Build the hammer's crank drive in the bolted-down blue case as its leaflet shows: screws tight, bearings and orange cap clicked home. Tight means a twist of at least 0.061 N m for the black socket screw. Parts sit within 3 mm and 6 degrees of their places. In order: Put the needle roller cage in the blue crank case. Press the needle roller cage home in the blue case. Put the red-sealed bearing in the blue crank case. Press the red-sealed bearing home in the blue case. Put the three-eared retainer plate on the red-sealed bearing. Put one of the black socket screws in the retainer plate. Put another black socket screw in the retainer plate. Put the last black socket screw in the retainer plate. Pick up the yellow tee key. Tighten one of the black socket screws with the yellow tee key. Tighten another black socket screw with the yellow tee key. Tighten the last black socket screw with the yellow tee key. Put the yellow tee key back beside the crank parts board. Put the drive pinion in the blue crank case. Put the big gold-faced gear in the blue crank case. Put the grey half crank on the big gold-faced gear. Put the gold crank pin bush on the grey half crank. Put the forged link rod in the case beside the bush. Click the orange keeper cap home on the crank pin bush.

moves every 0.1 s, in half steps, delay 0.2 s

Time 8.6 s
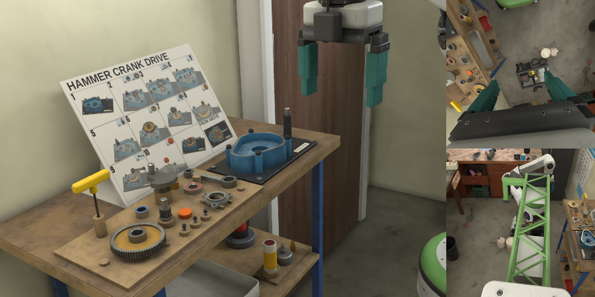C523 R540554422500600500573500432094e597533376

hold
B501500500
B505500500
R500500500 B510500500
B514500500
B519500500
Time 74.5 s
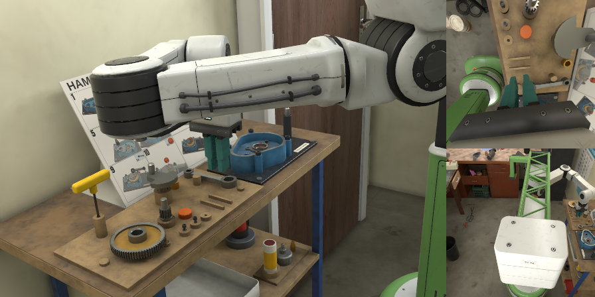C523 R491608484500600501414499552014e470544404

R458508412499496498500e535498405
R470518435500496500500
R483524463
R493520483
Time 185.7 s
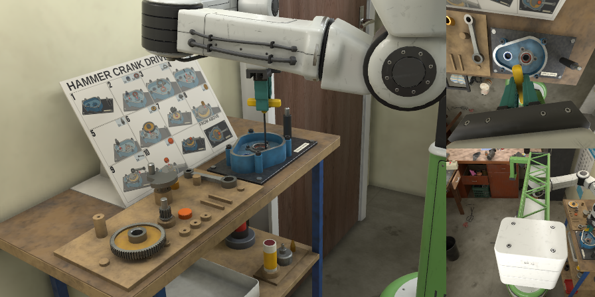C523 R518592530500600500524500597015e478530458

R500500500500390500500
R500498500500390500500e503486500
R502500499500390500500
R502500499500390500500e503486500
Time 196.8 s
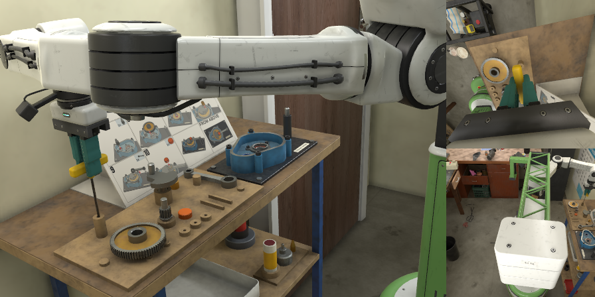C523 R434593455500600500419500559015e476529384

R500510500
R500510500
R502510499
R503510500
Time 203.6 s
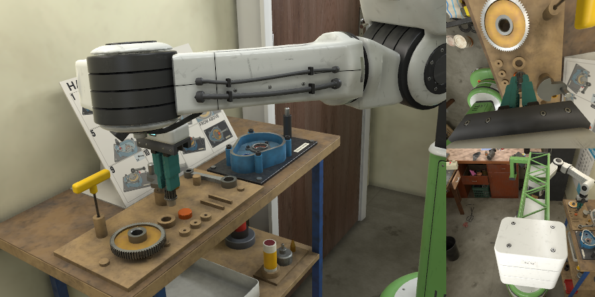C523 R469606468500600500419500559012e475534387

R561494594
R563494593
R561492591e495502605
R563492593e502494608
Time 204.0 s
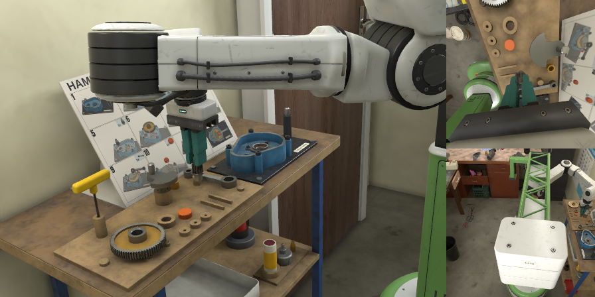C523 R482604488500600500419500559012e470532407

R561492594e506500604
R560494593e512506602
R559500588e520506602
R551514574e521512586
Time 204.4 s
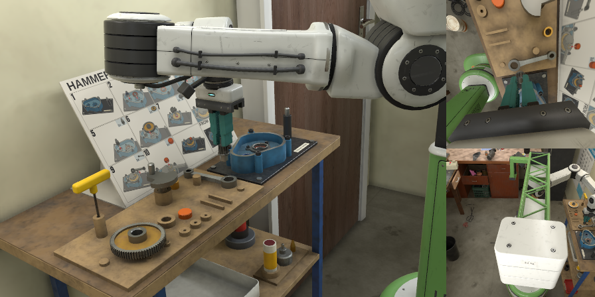C523 R494603505500600499419500559012e470532430

R537528555e516516560
R518526529
R506516508
R500506500
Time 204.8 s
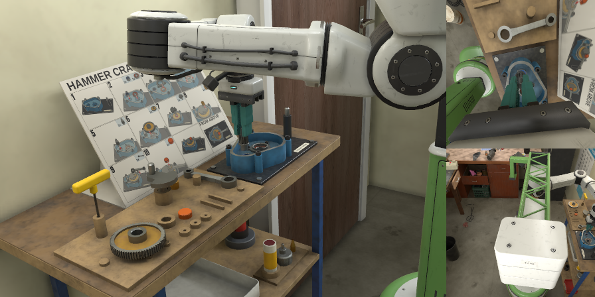C523 R506605524500600500419500559012e474535449

hold
R500500500
hold
hold
hold
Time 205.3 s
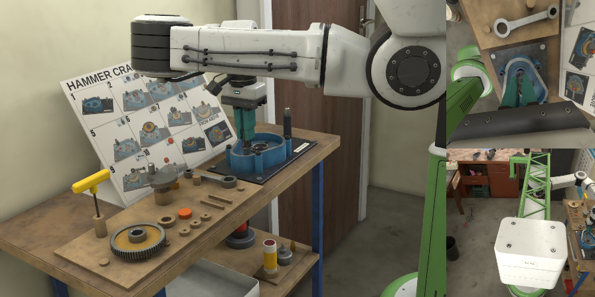C523 R507608525500600500419500559012e475536450

R500500500
R500506500
R500510500
R500510500
R500510500
R500512500
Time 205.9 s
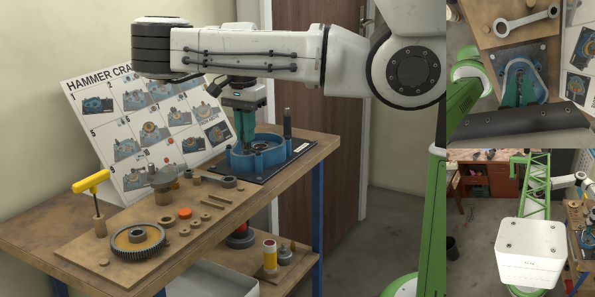C523 R507609525500600500419500559012e475537450

R500514500
R500510500
R500508500
R500506500
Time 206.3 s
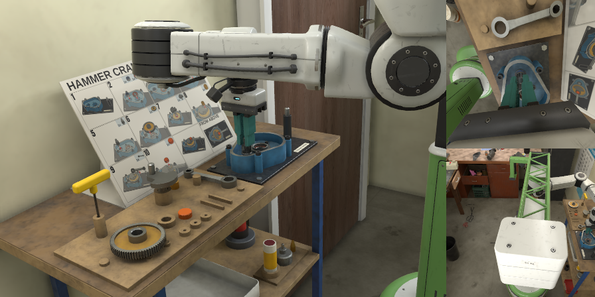C523 R507612525500600500419500559012e475539450

hold
hold
R500498500
hold
hold
hold
R500500500500500500510
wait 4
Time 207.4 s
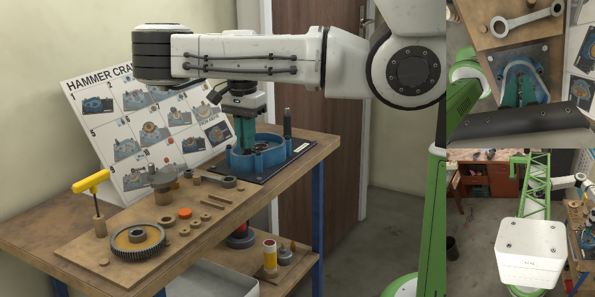C523 R507613525500600500419500559012e474540450

hold
hold
hold
R500474500500500500526
R498450494
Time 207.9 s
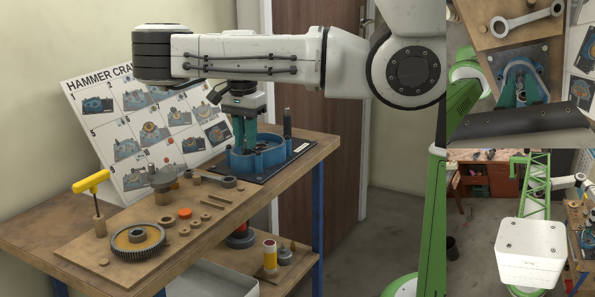C523 R507613525500600500419500559022e474540450

R481448467
R461460437e482472431
R447480417e479478406
R441496409e483488399
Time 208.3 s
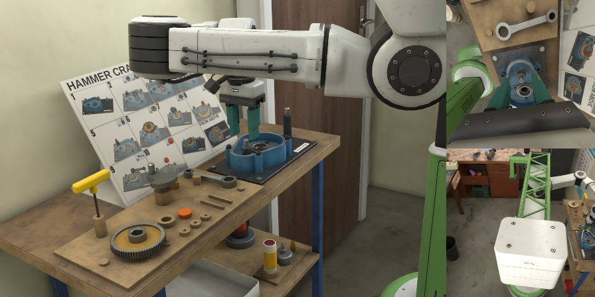C523 R505605522500600500419500559048e473536446

R441506405e487498391
R441506405e495498390
R441508405
R441508405
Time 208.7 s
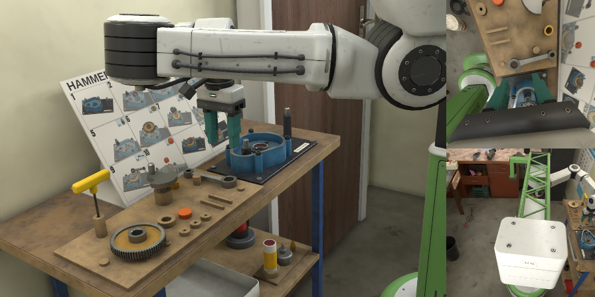C523 R493603503500600500419500559048e469533424

R441506405e514500401
R441506405e520496399
R441506405e525500405
R441508405e529504410
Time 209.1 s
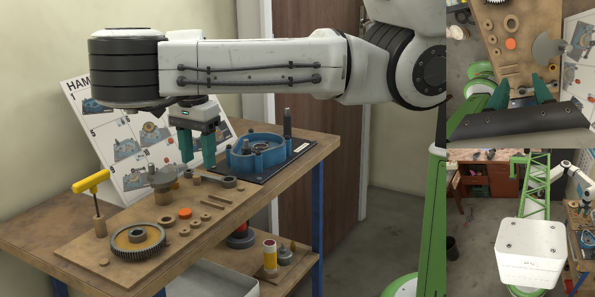C523 R481605485500600500419500559048e471533401

R440508407e532502418
R440508407e536502420
R443512408e536506430
R448516414e532508442
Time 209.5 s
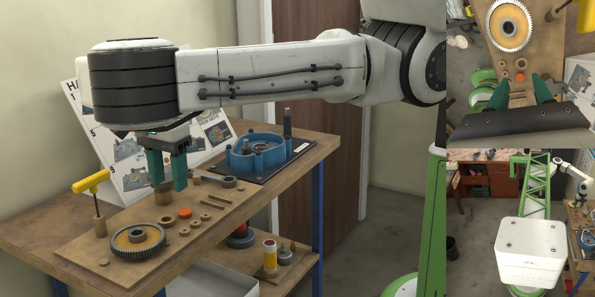C523 R467606462500600500419500559048e477534381

R461524439
R477530465
R491520484
hold
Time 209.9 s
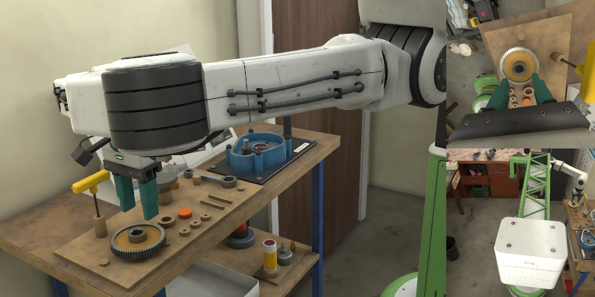C523 R456610445501600500419500559048e483536369

hold
hold
R500516503
R500532503
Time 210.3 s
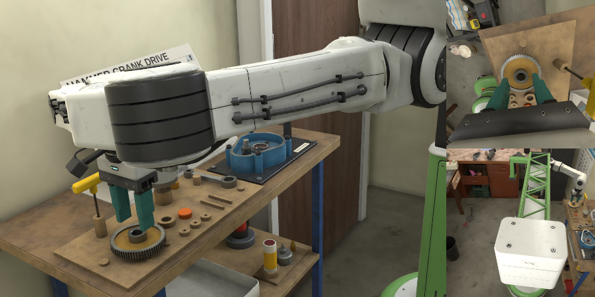C523 R454613442500600500419500559048e484538367

R500532500
R500522500
R500512500
hold
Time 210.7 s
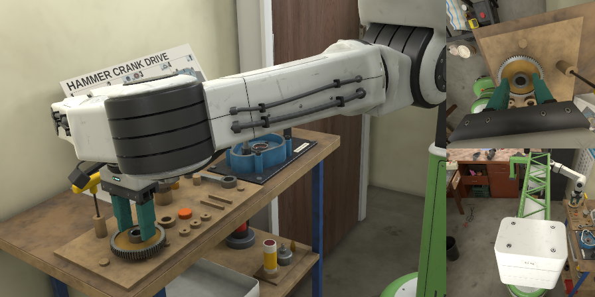C523 R454618443500600500419500559048e484541368

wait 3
R500500500500500500460
R500500500500500500460
R500500500500500500460
hold
R500498500500500500460
R500498500500500500463
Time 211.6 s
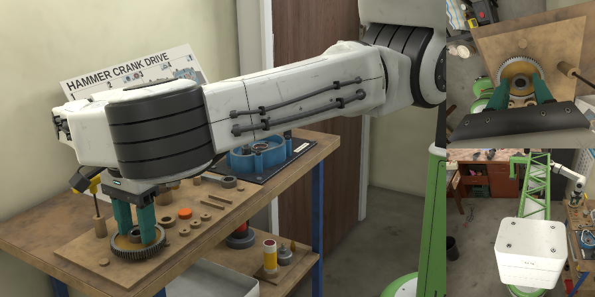C523 R454620443500600500419500559046e484542368

hold
hold
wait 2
R500490500
R502478503
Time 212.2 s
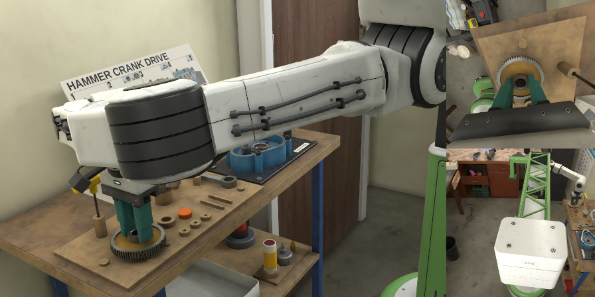C523 R454620443500600500419500559033e484542368

R509454513e498470504
R518438529e492456516
R533436553e484458529
R544448572e476470545
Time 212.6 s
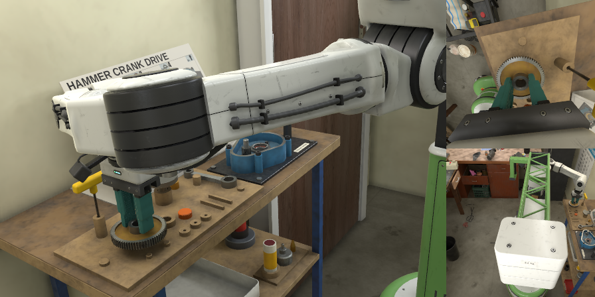C523 R456614444500600500419500559033e483540368

R553464583e469482562
R555478586e468490568
R555484586e470492574
R555488586e472494580
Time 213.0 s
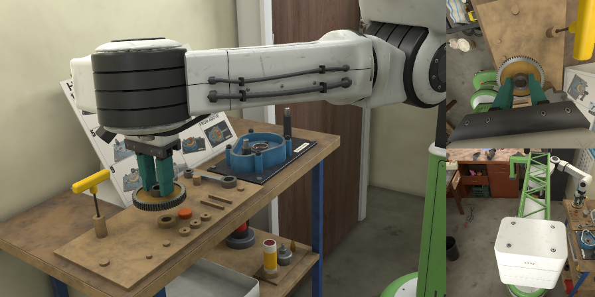C523 R465605460500600500419500559033e479533378

R556486588e474494583
R556488588e477494588
R558488587e481500590
R556488588e487498594
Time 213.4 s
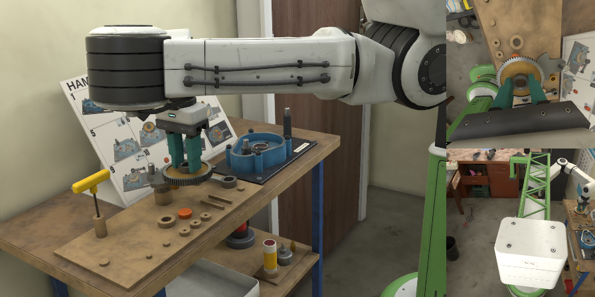C523 R478603478500600500419500559033e472532395

R556488588e492496597
R555488586e498494600
R555488586e504498601
R555488586e509498597
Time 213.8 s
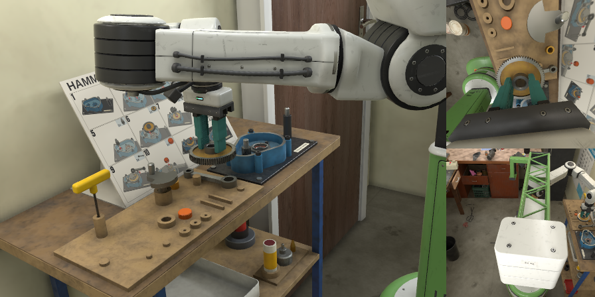C523 R488601495500600500419500559033e469531416

R558488587e516498600
R558490587e520496596
R556490588e527500599
R554492584e532502595
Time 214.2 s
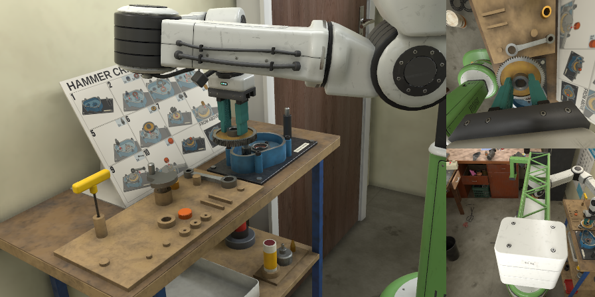C523 R502599516500600500419501559033e471531437

R552508578e533512587
R543526565e531518569
R525542538e520526545
R507544513e505526514
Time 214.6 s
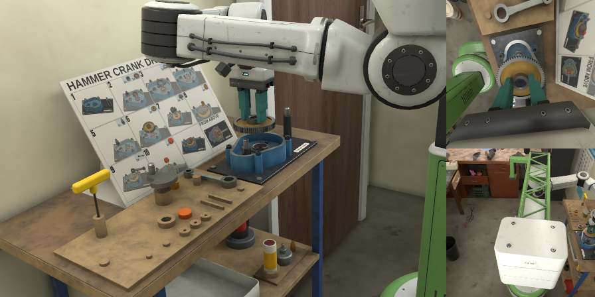C523 R514601533500600499419501559033e478532457

R499528498
R499508498
hold
hold
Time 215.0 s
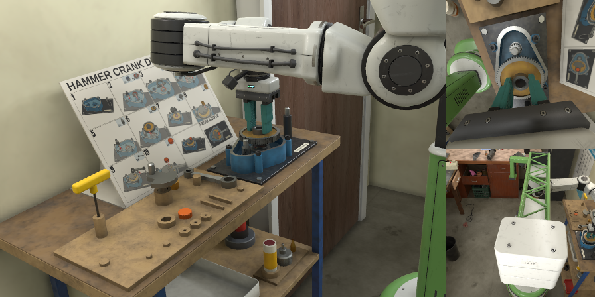C523 R516609537500600500419500559033e480537463

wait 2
R500498500
R500502500
R500506500
R500506500
R502504499
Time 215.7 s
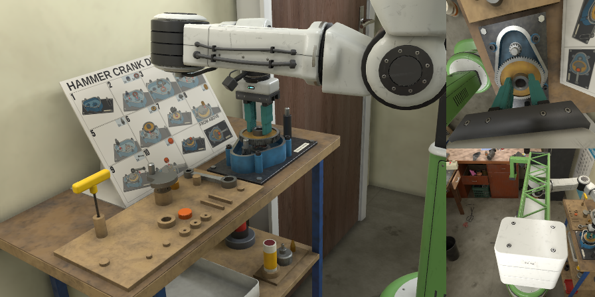C523 R515609537500600500419500559033e480538463

R500504497
R499506498
R500506500
R501506502
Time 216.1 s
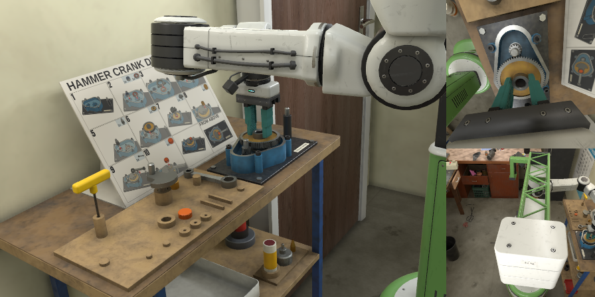C523 R515611536500600500419500559033e480539463

R500506500
R500504500
R500502500
hold
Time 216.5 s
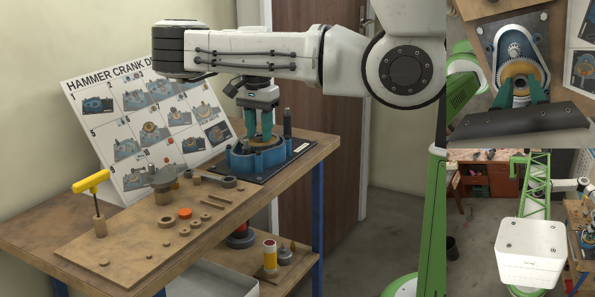C523 R515614537500600500419500559033e480541463

hold
R500496500
hold
hold
hold
R500500500500500500510
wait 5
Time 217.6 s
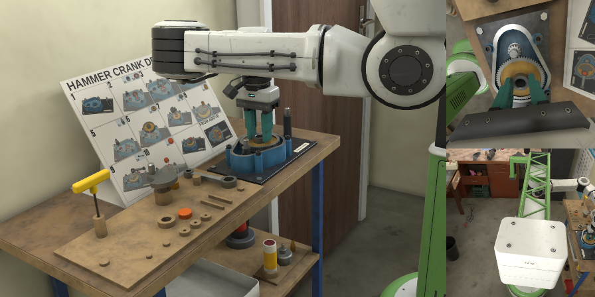C523 R515614537500600500419500559037e480541463

hold
hold
R500480500
R498460497
R479448481
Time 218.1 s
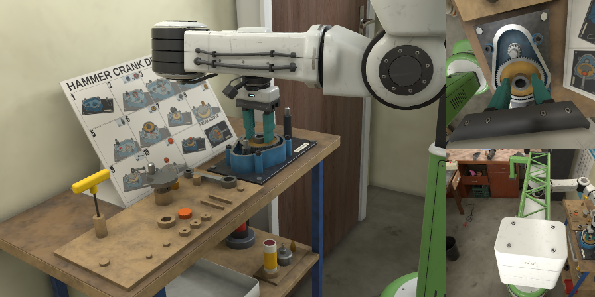C523 R515614537500600500419500559043e480541463

R456450463e479468454
R434460447e471468430
R424472439
R421480436
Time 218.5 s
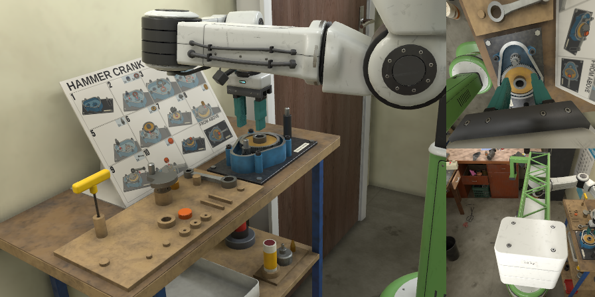C523 R509603531500600500419500559043e478536457

R421482436500502500500e478488419
R421484436e484486423
R421482436e488490425
R421482436e492490427
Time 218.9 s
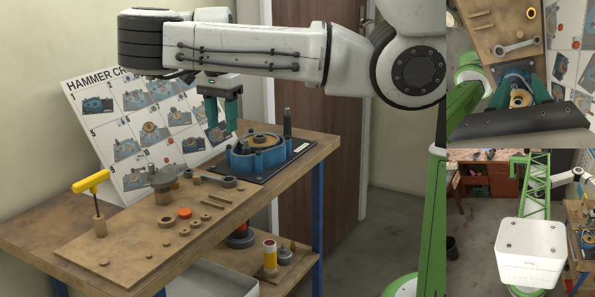C523 R491599518500600500420500560043e472532440

R419482436
R419482436
R421484436e500494436
R424488439e503490443
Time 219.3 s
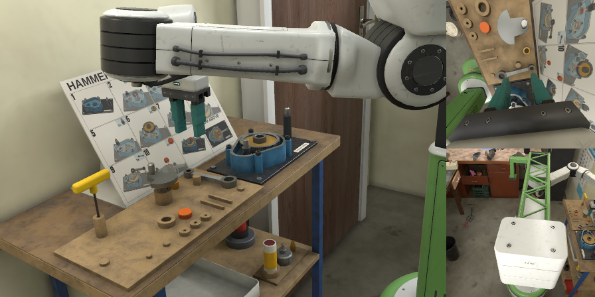C523 R474595504500600500420500560043e470530423

R429496443498502501500
R449510458
R470520475
R487516489
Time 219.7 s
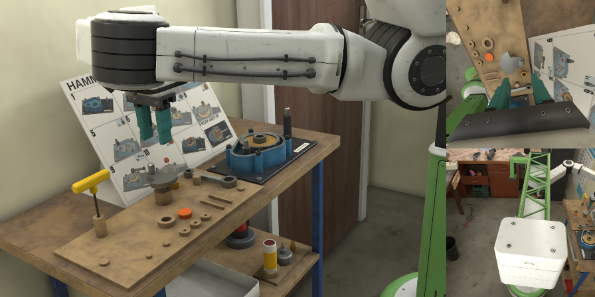C523 R458593491500600500420500560043e470530411

R495506496
hold
hold
R500508500500494500486
R500518500500492500500
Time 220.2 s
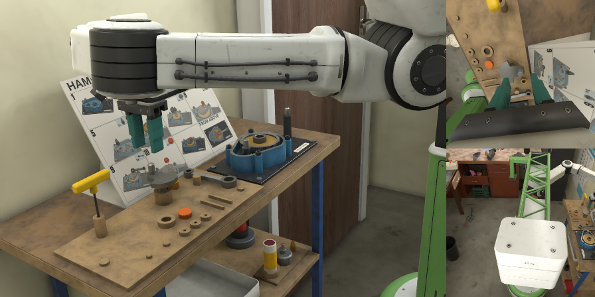C523 R455596489500600500420500560043e470532408

R500524500500494500500
R501526502
R500528500
R500528500e500508500
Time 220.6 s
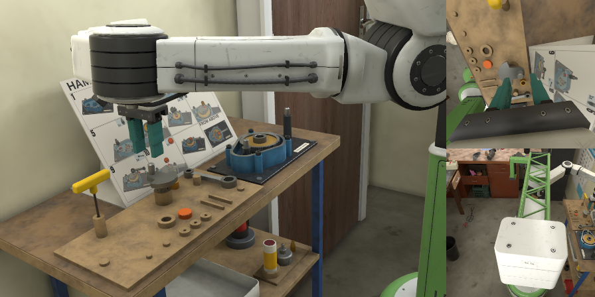C523 R455599489500600500418500557035e470534408

R500528500
R501526502
R500522500
R500518500
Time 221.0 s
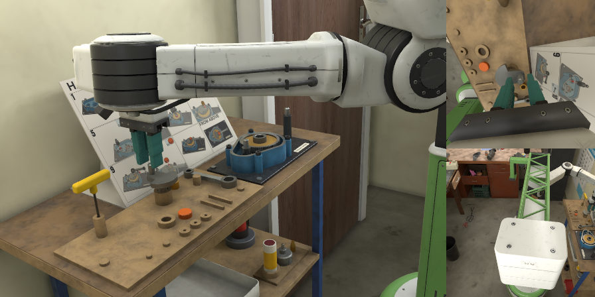C523 R455606489500600500418500557029e470537408

hold
R500502500
hold
hold
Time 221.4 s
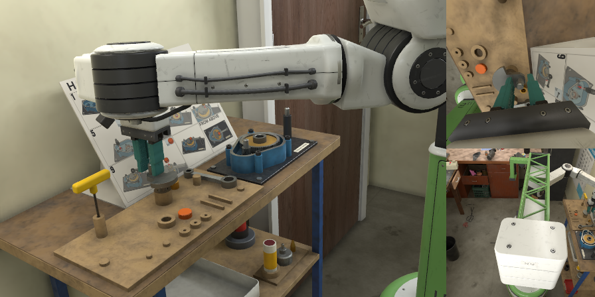C523 R455610489500600500418500557029e469539409

R500498500500500500470
hold
hold
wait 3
R500500500
